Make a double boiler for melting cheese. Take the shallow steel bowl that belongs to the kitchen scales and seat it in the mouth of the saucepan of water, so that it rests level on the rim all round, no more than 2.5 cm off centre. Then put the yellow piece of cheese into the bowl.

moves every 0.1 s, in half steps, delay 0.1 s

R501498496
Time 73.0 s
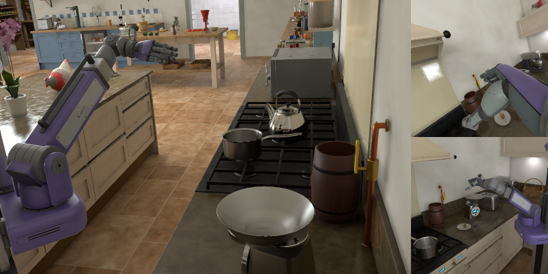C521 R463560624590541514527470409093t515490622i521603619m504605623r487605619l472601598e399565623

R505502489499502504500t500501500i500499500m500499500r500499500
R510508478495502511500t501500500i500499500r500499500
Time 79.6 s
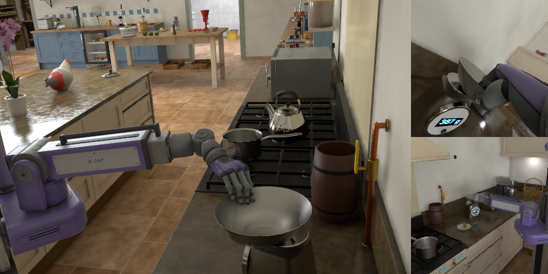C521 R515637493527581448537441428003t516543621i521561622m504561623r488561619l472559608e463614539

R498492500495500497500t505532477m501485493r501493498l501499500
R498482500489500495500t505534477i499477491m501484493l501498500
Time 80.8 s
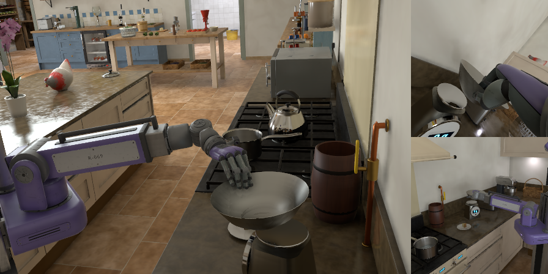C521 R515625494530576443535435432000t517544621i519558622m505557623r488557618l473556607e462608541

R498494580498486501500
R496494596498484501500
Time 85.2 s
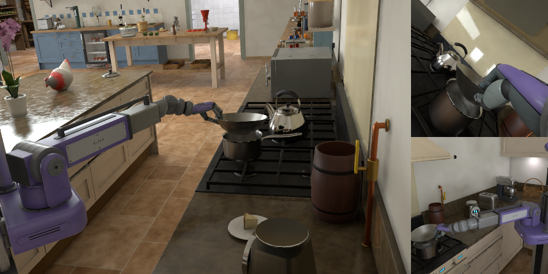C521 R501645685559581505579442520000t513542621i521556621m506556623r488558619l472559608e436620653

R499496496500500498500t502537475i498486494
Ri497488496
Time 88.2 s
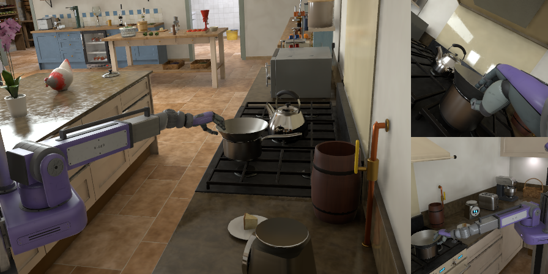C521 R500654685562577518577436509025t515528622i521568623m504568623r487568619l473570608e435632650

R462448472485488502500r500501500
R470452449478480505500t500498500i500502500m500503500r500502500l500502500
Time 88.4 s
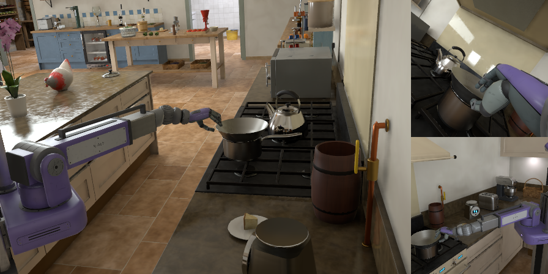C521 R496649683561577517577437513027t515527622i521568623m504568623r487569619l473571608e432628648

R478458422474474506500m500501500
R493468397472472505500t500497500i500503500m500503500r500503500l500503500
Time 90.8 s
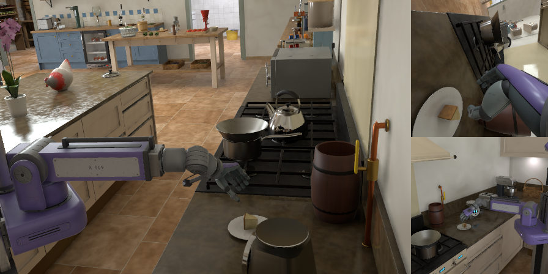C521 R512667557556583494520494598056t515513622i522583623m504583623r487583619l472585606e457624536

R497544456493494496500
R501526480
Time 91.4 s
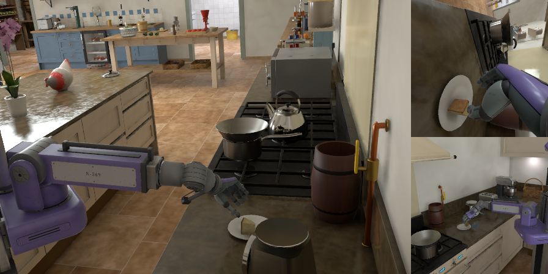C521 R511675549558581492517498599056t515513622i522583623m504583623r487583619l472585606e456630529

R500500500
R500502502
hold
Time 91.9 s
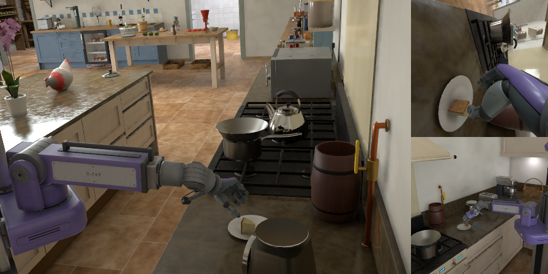C521 R511675549558581492517498599056t515513622i522583623m504583623r487583619l472585606e456631529

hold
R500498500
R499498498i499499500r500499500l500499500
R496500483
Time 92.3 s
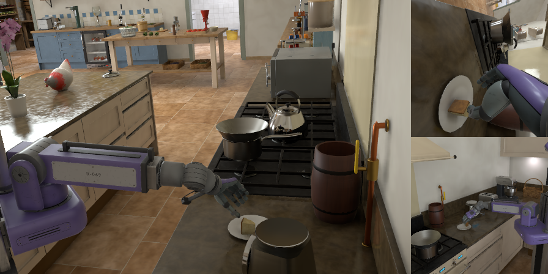C521 R511675549558581492517498599056t515513622i521583623m504583623r487583619l472585606e456631529

R492504465t500502500m500498500r500498500
R500518461i500501500m500499500l500499500
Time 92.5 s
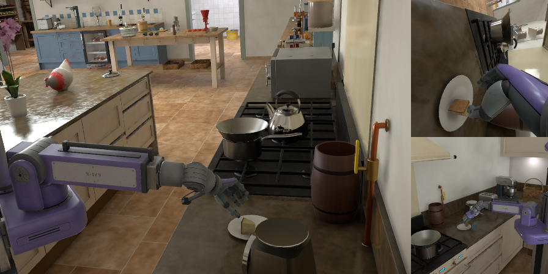C521 R511675548558581492517498599055t515512622i521583623m504583623r487583619l472584606e456631528

R512534468t501507499i500498500m500498500r500498500l500498501
R526544480t500502500m500498500l500503499
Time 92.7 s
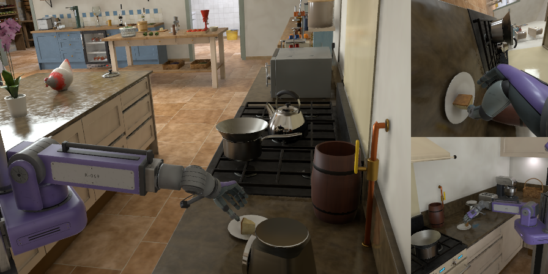C521 R511676544558581492517497599054t515514622i521582623m504582623r487582619l472584606e455632525

R530544489i501500500m500499500r500498500l500501500
R526538494t500504500i500498500m500498500l500498501
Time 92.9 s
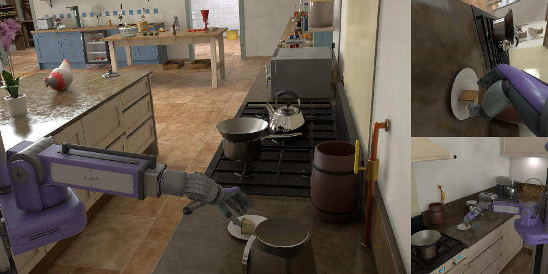C521 R513681542558581492517497599049t515517622i521581623m504581623r487581619l472583606e458636523

R521530497t500499500l500497501
R513516497t500500499i500499500l500497501
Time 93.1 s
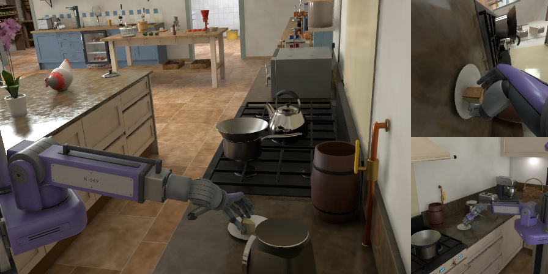C521 R516685541558581492517497599049t515517622i521581623m504580623r487580619l472584606e461639522

R504506499t500504499i500497500m500497500
Rt500499500i500499500m501500500
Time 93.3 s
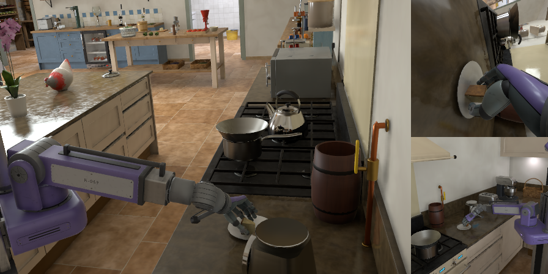C521 R518687541558581492517497599048t515517622i521580623m504579623r487580619l472582606e463641522

Rt500502500i500499500m500498500r500496500l500496501
Rt500497501r500499500l500499500
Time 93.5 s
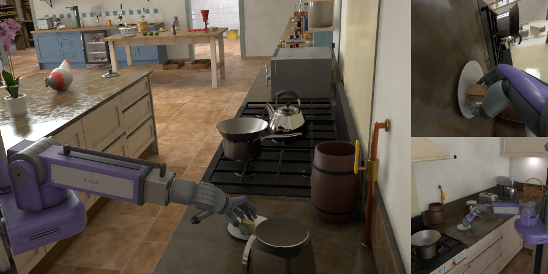C521 R518687541558581492517498599045t515518622i521578623m504578623r487579619l472580607e463641522

Rt500501501i500497500m500495500r500496500l500496501
Rt500503500i500495500m500495500r500495500l500495501
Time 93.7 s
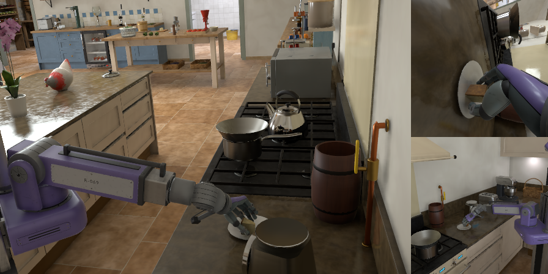C521 R518687541558581492517498599045t515518622i521578623m504577623r487578619l472579607e463641522

Rt500505500i500495500m500495500
Rt500505500i500494500m500495500r500495500l500495500
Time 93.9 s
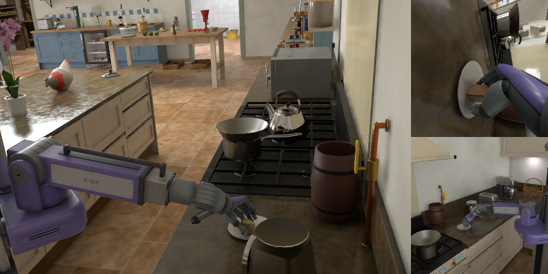C521 R518687541558581492517498599040t515520622i521575623m504573623r487574619l472576608e463641522

Rt500504500i500493500m500495500r500495500l500496500
Rt500504500i500494500m500495500r500495500l500495500
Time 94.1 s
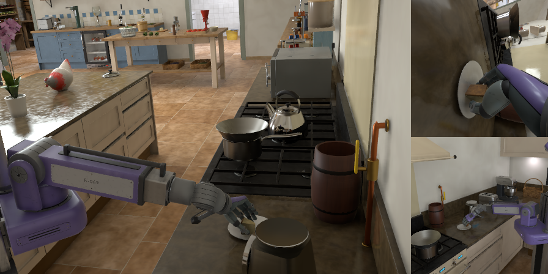C521 R518687541558581492517498599034t515523622i521572623m504570623r487572619l473573608e463641522

Rt500505500i500493500m500495500r500495500l500494500
Rt500505500i500493500m500495500r500495500l500494500
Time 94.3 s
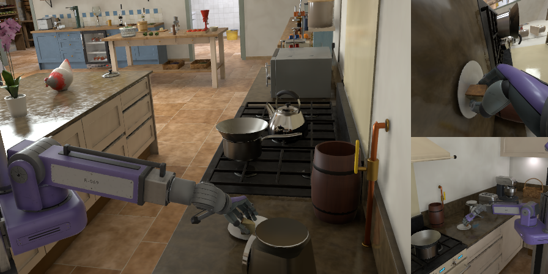C521 R518687541558581492517498599028t515525622i521568623m504567623r487568619l472570608e463641522

Rt500505500i500493499m500495500r500495500l500495500
Rt500499500i500499500m500495500r500495500l500496500
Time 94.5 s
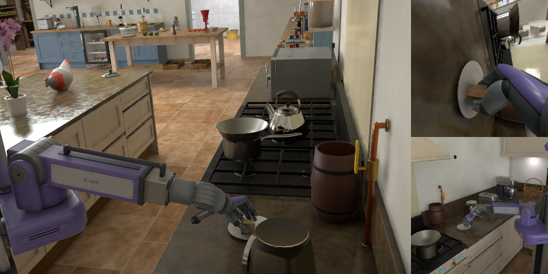C521 R518687541558581492517498599021t515527622i521563623m504564623r487565619l472566608e463641522

Ri500502500m500495500r500495500l500496500
Rm500495500r500495500l500496500
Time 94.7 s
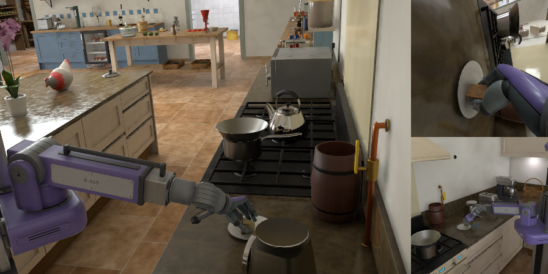C521 R518687541558581492517498599020t515527622i521563623m504560623r487561619l473563608e463641522

Rm500495500r500495500l500496500
Rm500494500r500495500l500496500
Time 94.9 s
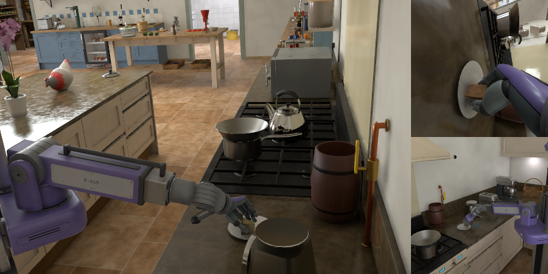C521 R518687541558581492517498599020t515526622i521564623m504558623r487559619l473561608e463641522

Rm500494500r500495500l500495500
Rt500506499i500497500m500499499r500497500
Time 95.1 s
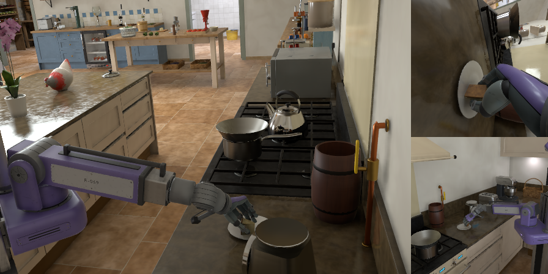C521 R518687541558581492517498599020t515525622i521564623m504555624r487556619l472559608e463641522

Rt501511497i500495499
Rt500509498i500496499
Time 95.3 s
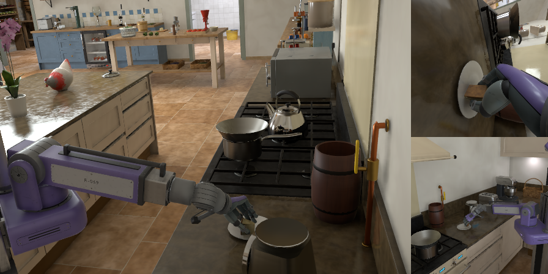C521 R518687541558581492517498599018t515526622i521563623m504555624r487554619l473556607e463641522

R500488500t500508498m500497498
R498466500t500508498i500498500m500496498
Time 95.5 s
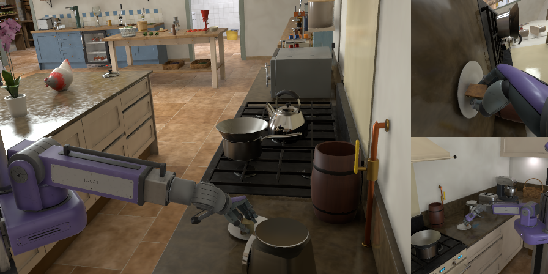C521 R518687541558581492517498599016t516528622i521561622m504557623r487554619l473556607e463641522

R498444500i500497500
R498436500t500509497i500496499m500495498
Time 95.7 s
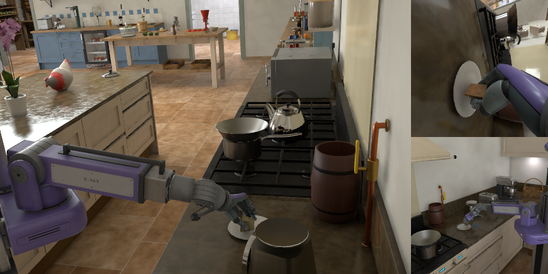C521 R518683541558581492517498599015t516529622i521562623m504556623r487554619l473556607e463639522

R500446500t500510497i500495499r500499500l500499500
R500468500t500512497
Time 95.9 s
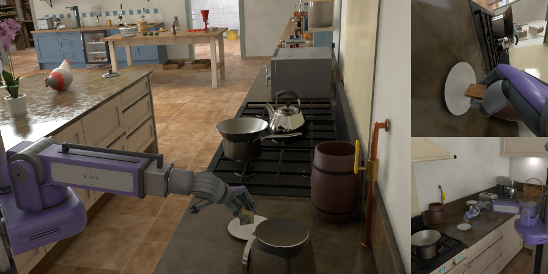C521 R517677541558581492517498599015t516529622i521561622m503556623r487554619l473556607e462634522

Rt500513496i500495499m501495498
hold
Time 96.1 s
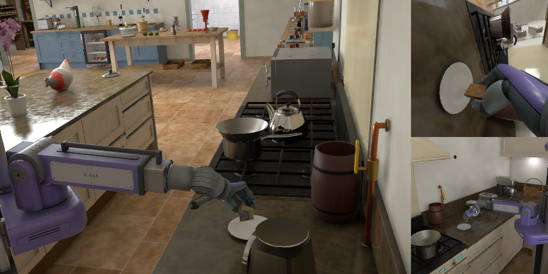C521 R518675541558581492517498599015t515529622i521561622m503555623r487553619l473555607e462631522

hold
R500490523500498500500
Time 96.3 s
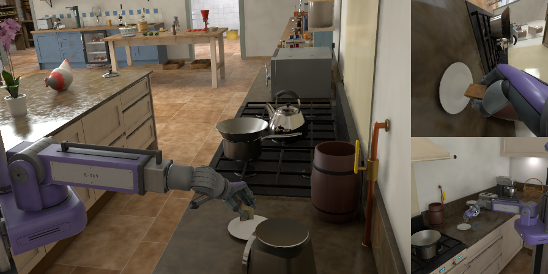C521 R518675541558581492517498599014t515529622i521560622m504555623r487553619l473555607e462631522

R500480548500496500500
R500470574500494500500
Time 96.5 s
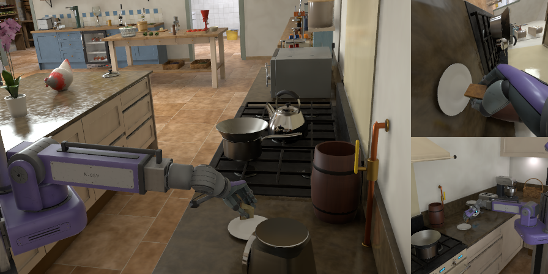C521 R518673545558581493515498599014t515529622i521560622m504555623r487553619l473555607e463629525

R500464589500494500500
R501458603500492500500
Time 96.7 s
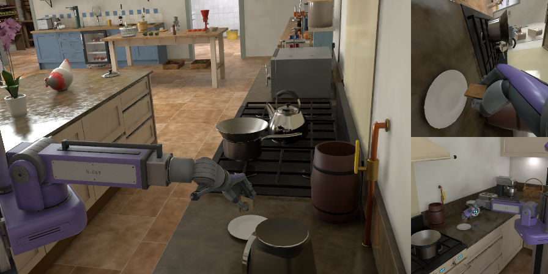C521 R518671551558581494514498599014t515529622i521560622m504555623r487553619l473555607e463628528

R501454610500490500500
R501456612500490498500
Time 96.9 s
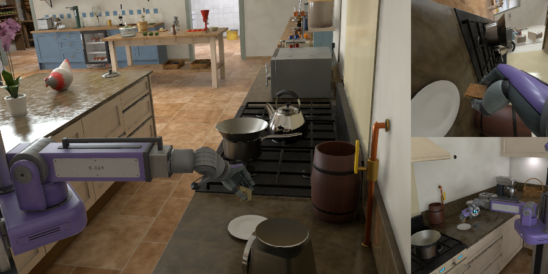C521 R518667561558581495511498599014t515529622i521560622m504555623r487553619l473555607e463625536

R501454612500492498500
R500454614500492498500
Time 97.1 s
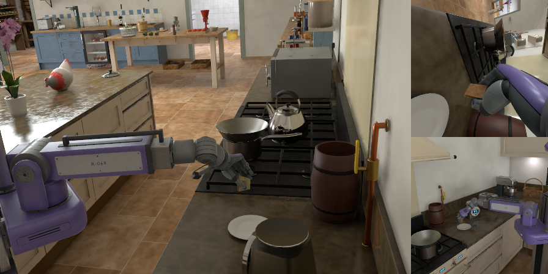C521 R518661575559581497508499600014t515529622i521560622m504555623r487553619l473555607e464619548

R501454612502490500500
R503456612502490500500
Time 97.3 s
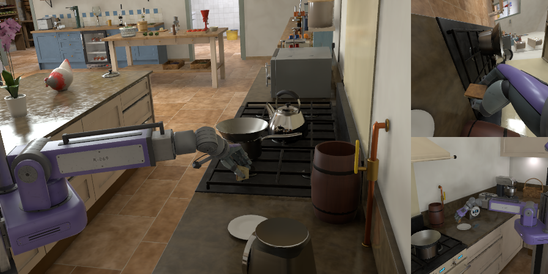C521 R518658584559581497506499600014t515529622i521560622m504555623r487553619l473555607e464618553

R503456612502490500500
R501456610502492499500
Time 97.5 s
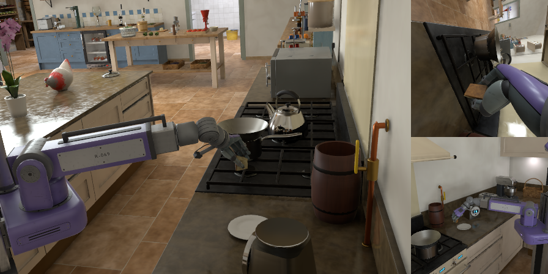C521 R518654595558581500503499600014t515529622i521560622m504555623r487553619l473555607e466614561

R501454612502492499500
R501456612500492498500
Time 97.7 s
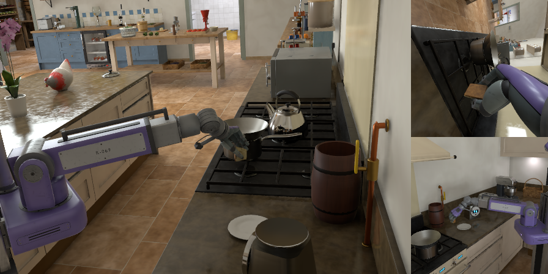C521 R518650606559581501500498600014t515529622i521560622m504555623r487553619l473555607e467611569

R501456612500490500500
R501460610502490500500
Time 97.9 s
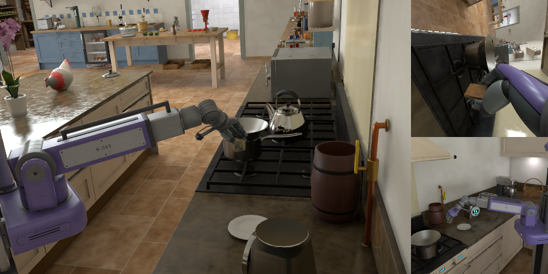C521 R518644621559581503496499600014t515529622i521560622m504555623r487553619l473555607e469605583

R501460612502492500500
R500466614502492499500
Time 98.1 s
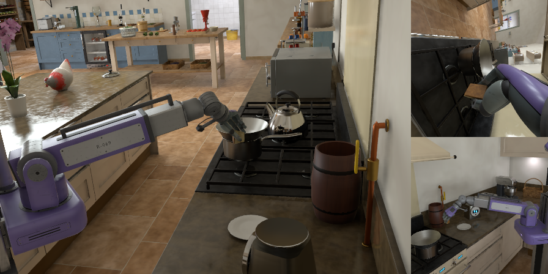C521 R518641632558581505494499600014t515529622i521560622m504555623r487553619l473555607e471602592

R502470614502492499500
R502478614502492499500
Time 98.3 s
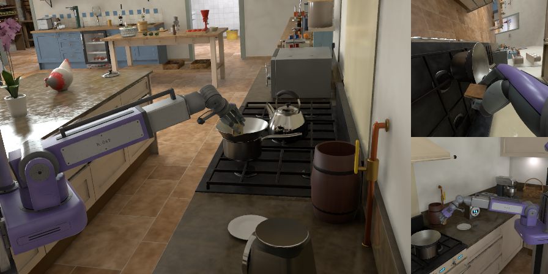C521 R518638641558581506492499600014t515529622i521560622m504555623r487553619l473555607e472601597

R502488616500492500500
R501504618500492500500
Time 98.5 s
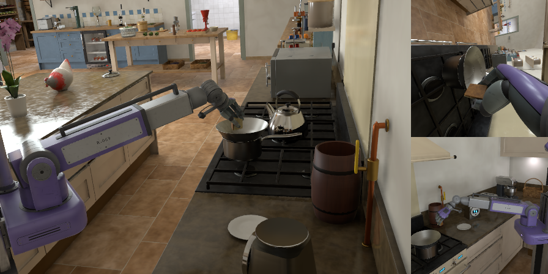C521 R518636652558581508489498599014t515529622i521560622m504555623r487553619l473555607e473599606

R502518614502492500500
R504538606502492499500
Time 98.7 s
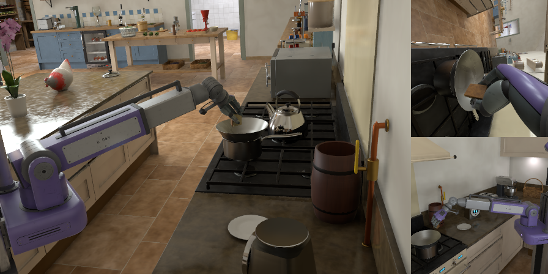C521 R519637664558581509487499599014t515529622i521560622m504555623r487553619l473555607e475598616

R504554598
R510570577502494500500
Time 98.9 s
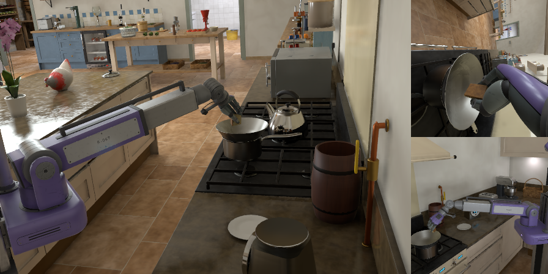C521 R519642675558581510484499599014t515529622i521560622m504555623r487553619l473555607e477601626

R513576557
R519572530
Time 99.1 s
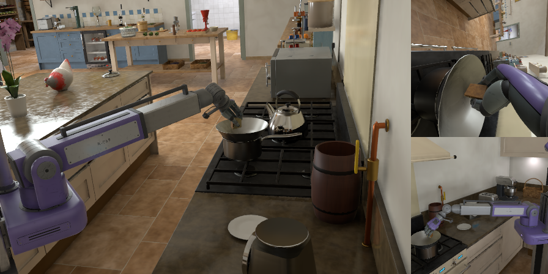C521 R520649683557581512482498598014t515529622i521560622m504555623r487553619l473555607e478607634

R517564513
R516548502
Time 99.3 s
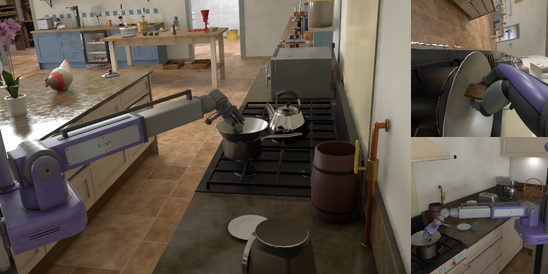C521 R522656686557581512482498598014t515529622i521560622m504555623r487553619l473555607e481613637

R511534499
R507518498
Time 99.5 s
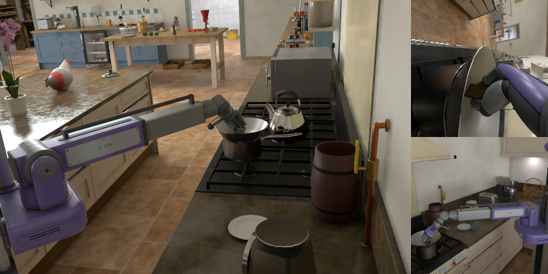C521 R523661686557581512482498598014t515529622i521560622m504555623r487553619l473555607e482618638

R503506497
hold
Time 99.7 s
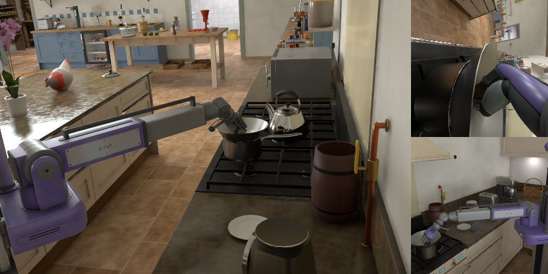C521 R524663686557581512482498598014t515529622i521560622m504555623r487553619l473555607e483621638

hold
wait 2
R499494496
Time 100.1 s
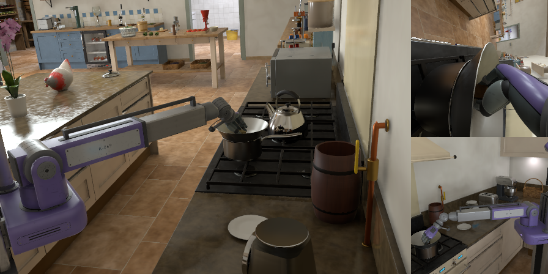C521 R524663686557581512482498598014t515529622i521560622m504555623r487553619l473555607e483621638

hold
hold
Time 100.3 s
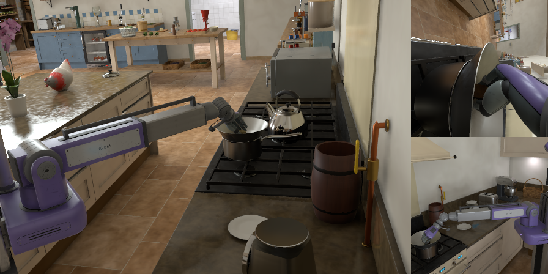C521 R524663686557581512482498598014t515529622i521560622m504555623r487553619l473555607e483621638

hold
Rt500510497i499497499m500497499
Rt500503499i500499500m500499500
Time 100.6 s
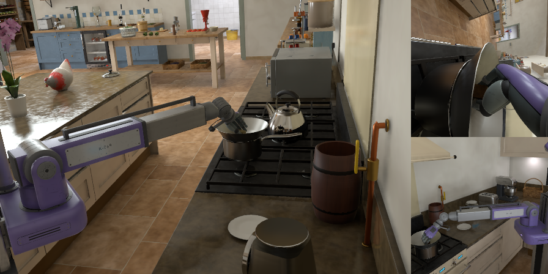C521 R524663686557581512482498598014t515529622i521560622m504555623r487553619l473555607e483620638

Rt500499500i501500500m500501500
Ri501500500r500501500l500501500
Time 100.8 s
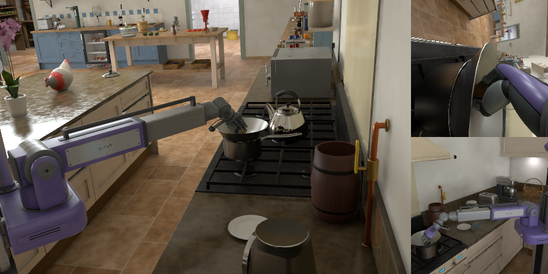C521 R524663686557581512482498598015t515529622i521561622m504556623r487553619l473555607e483620638

Rt500499500i500501500r500502500l500502500
Rm500501500
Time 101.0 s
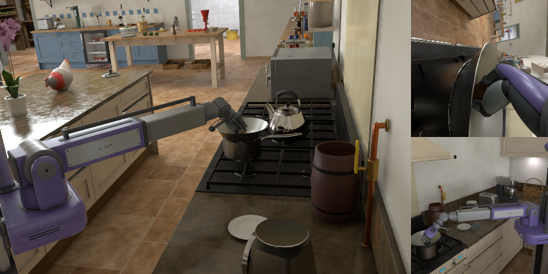C521 R524663686557581512482498598017t515527622i522561623m504557623r487553619l473555607e483620638

Rt500497500i499503501m500503500r500504500l500504500
Rt500495500i500507501m500509500r500508500l500506500
